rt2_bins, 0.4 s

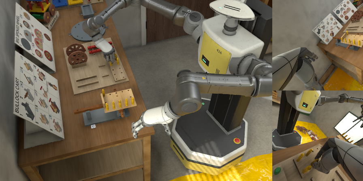R 575 -363 59, -2 5 -100, -29 96 5, 0, tips 16 38 134, 18 61 135, 7 48 72, -11 45 63. L 688 320 293, 0 0 -100, -86 52 0, 104, tips 9 10 133, 25 -112 135, 7 -113 135, -11 -113 131. Base. Camera 996 826 1174, -29 -60 -74, -88 47 -3

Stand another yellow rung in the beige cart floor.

0 128 128 130 128 128 128 255 128 128 128 128 128 128 128 129 126 128 129 127 128 128 128 128 128 128 0 128 128 128 128 128 128 128 128 128 128 128 128 128 128 128
